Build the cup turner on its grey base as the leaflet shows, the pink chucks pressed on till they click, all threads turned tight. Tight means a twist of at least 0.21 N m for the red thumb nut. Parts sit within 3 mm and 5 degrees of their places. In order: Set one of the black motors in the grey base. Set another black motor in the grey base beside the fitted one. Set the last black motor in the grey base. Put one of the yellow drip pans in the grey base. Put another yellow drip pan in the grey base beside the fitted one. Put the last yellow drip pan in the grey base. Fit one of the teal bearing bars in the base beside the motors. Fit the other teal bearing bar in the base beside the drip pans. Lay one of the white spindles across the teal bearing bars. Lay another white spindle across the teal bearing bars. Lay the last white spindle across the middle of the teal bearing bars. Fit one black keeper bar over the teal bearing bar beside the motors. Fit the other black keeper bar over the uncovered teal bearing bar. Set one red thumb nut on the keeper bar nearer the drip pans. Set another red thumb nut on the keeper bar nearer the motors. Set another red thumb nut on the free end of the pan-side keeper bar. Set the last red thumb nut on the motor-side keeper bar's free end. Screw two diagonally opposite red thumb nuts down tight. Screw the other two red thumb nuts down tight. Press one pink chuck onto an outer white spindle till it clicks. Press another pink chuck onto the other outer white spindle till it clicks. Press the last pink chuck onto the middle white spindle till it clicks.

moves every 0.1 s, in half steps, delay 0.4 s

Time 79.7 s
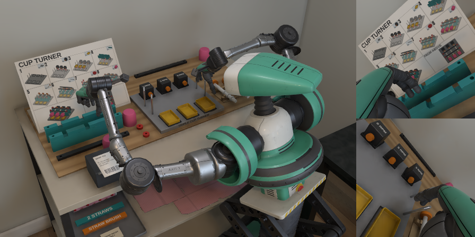C537 R532728613517598514447497585095t515492624i524602626m507602626r490540562l478540557e613687626 L419725557492599513553516417043t515483624i524425625m506424625r490460566l479461559e469717462

R542488613488470512500r500500502l501500501
R540488609490470511500e572546499
R538488603492472510500 L502498499
R532490584492476507500
R523496561494484506500
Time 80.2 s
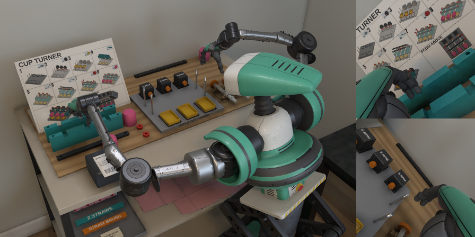C537 R540721638507600506429501570095t514492624i524602625m507602626r490540565l479540559e636700630 L410739564490598518549521416042t515482624i524425625m506425625r490460566l479461560e468721465

R510496532498492504500
R503498510
hold
R501500497500500500500
hold
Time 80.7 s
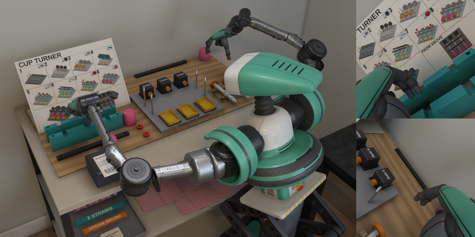C537 R547720657500600500418500557095t514492624i524602625m507602626r490540566l479540559e644706630 L410739564490598518550521416042t515482624i524425625m506425625r490460566l479461560e468721465

hold
L501520502t500494500i500504500m500505500
L499540503
L499552503i500505500m500505500
L500550500t500496500i500504500m500505500
L502544499t500496500i500504500m500505500
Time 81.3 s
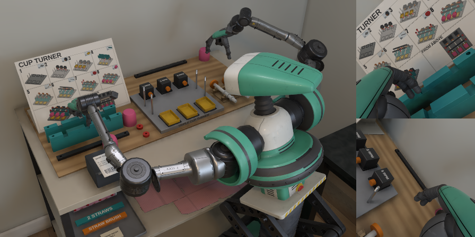C537 R547719657500600500417500557095t514492624i524602625m507602626r490540566l479540559e644706630 L410741564490598518550521416037t515479624i524427625m506428625r490460566l479461560e468721465

L502534499i500504500m500505500
L500518500t500496500i500504500m500505500
Lt500496500i500504500m500505500
L500500500t500496500i500505500m501500500
Lt500499500i500505500
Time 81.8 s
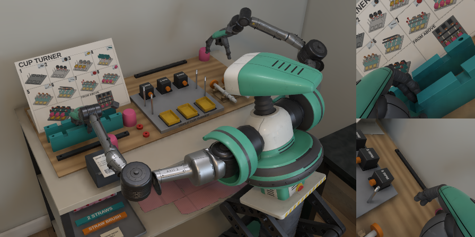C537 R547719657500600500418500557095t514492624i524602625m507602626r490540566l479540559e644706630 L410752564490598518550521416024t515473624i524433625m506435625r490460566l479461560e469724463

Lt500501500i500505500
Lt500495499i499502499m500504499r500500499
Lt501489497i499504498m499507498r500500497l500500498
Lt501484495i499505498m499508497l501500497
Li499506498r500500497
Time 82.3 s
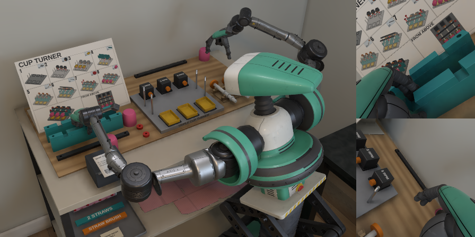C537 R547719657500600500417500557095t514492624i524602625m507602626r490540566l479540559e644706630 L410752564490598518550521416019t515471625i524438626m507436626r490460566l479461560e469724463

L500482500r500500497l501499497
L500454500t502487496i499507498r500500497
L500422500r500500497l500500498
L502400499r500500497l500500498e496472516
L507394503e495468522
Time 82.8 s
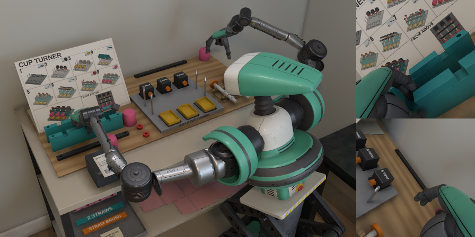C537 R547720657500600500417500557095t514492624i524602625m507602626r490540566l479540559e644706630 L410752564490598518550520416016t515469624i523438625m506438625r490460562l479460556e469724463

L514394508t501486496r500499498l500499498e492466530
L534412526e494474529
L561432547
L587460567i499506498r499499499l500499499
L597474577
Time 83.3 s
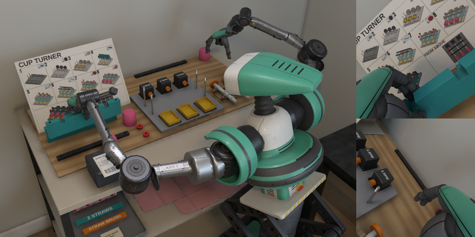C537 R547720657500600500418500557095t514492624i524602625m507602626r490540566l479540559e644706630 L411730565490598518550521416016t515469624i524438625m506438625r491460558l479460553e467718468

L601484579
L600486578r500498499e496480547
L600486578e498474555
L600484578e500472563
L601484579e503472568
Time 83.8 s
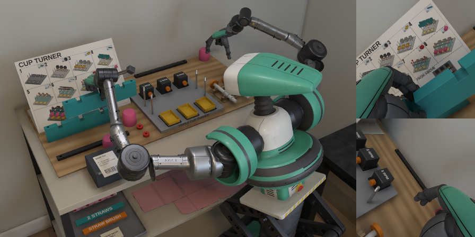C537 R547720657500600500418500557095t514492624i524602625m507602626r490540566l479540559e644706630 L431720581490598518550521416016t515469624i523438625m506438625r490459557l478458551e466714476

L600486578
L601486579
L601486579
L601484579e525470588
L600484578e534468587
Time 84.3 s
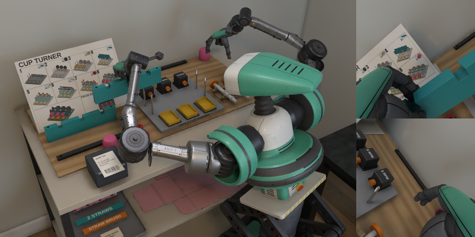C537 R547719657500600500418500557095t514492624i524602625m507602626r490540566l479540559e644706630 L456717600490598518550521416016t515469624i523438625m506438625r490457556l478458551e466707492

L599484576t500486496e540468586
L599484576e548470588
L585498563e542480570
L557522540
L525528518
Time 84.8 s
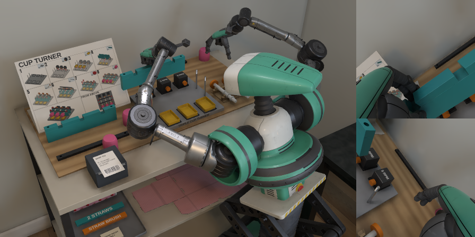C537 R547720657500600500418500557095t514492624i524602625m507602626r490540566l479540559e644706630 L481714620490598517550520416016t515469624i523438625m506439625r490457556l478458551e473701514

L507516503
hold
R502498499
L502496499
hold
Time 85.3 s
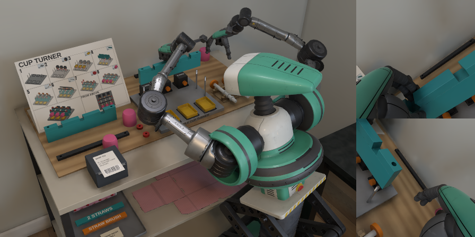C537 R547720657500600500417500556095t514492624i524602625m507602626r490540566l479540559e644706630 L494718630490598518550520416016t515469624i523439625m506438625r490457556l478458551e479699524

hold
hold
hold
hold
L501500497499500498500
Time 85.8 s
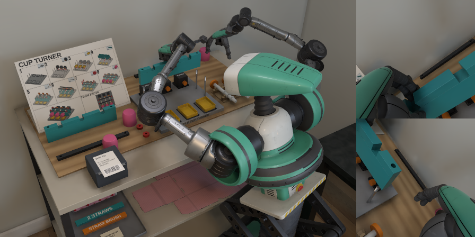C537 R547720657500600500418500557095t514492624i524602625m507602626r490540566l479540559e644706630 L494718630490598518550521416016t515469624i523439625m506438625r490457556l478458551e479699524

L501506497496500498500
L501510497495500496500
L503510498
L502508499
L501508497
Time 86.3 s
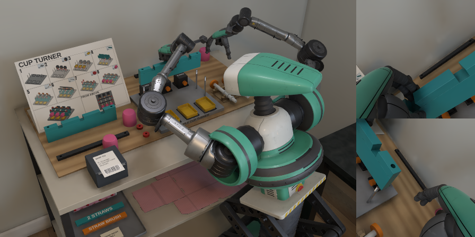C537 R547720657500600500418500557095t514492624i524602625m507602626r490540566l479540559e644706630 L494719630491598516550519415016t515469624i523439625m506438625r490457556l478458551e479700524

L501508497499500498500
L502508499
L502504499
hold
hold
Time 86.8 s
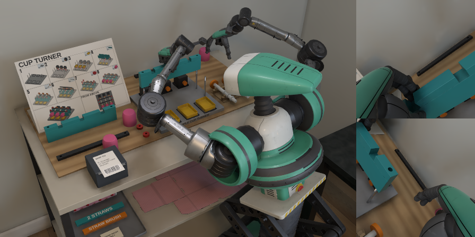C537 R547720657500600500417500557095t514492624i524602625m507602626r490540566l479540559e644706630 L494722629493599515550517415016t515469624i523439625m506438625r490457556l478458551e478701524

hold
L500510500498498501500
L500522500
L502528499499500503500
L501520497
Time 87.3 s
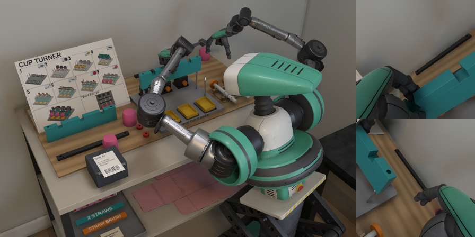C537 R547720657500600500418500557095t514492624i524602625m507602626r490540566l479540559e644706630 L495723630493599515550517415016t515469624i523439625m506438625r490457556l478458551e478702524

L501510497
hold
hold
L502514499
L502534499e496506498
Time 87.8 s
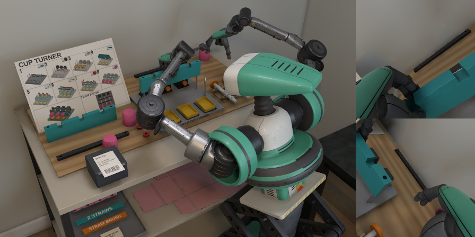C537 R547720657500600500417500557095t514492624i524602625m507602626r490540566l479540559e644706630 L494728629491599514550517415016t514469624i523439625m506438625r490457556l478458551e477704524

L499552498
L499556498
L501558497
L502552499
L502540499
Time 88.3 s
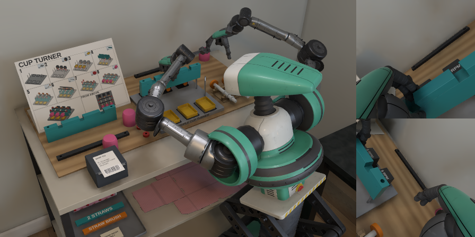C537 R547720657500600500417500557095t514492624i524602625m507602626r490540566l479540559e644706630 L494734630491599514550517415016t514469624i523439625m506438625r490457556l478458551e476705524

L502528499
L501512497
hold
hold
hold
